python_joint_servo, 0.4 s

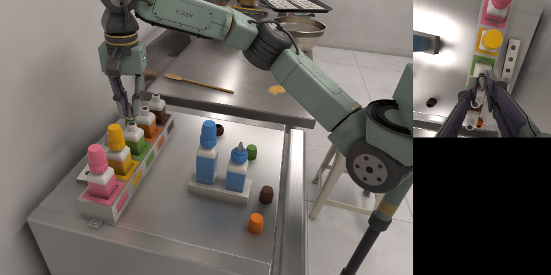R joints 37 113 -76 72 -71 109 -62, 781 30 171, 0 0 -100, 97 23 0, 15. Torso joints 571. Base. Camera 466 581 538, 19 -79 -58, -96 -26 5
arm.servo_j([0.643, 1.975, -1.334, 1.264, -1.235, 1.905, -1.076])
arm.gripper.move(0.015)
torso.move(0.571)
base.move(0.000, 0.000, 0.000)

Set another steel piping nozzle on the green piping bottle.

arm.servo_j([0.664, 1.945, -1.345, 1.317, -1.247, 1.872, -1.056])
arm.gripper.move(0.011)
